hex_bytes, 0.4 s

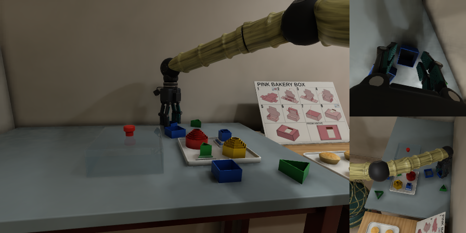R -17 197 809, 1 100 0, 69 0 72, 61. Camera 233, 0 21 98, 100 -1 0

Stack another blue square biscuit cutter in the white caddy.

8017FE81C8018007F1747
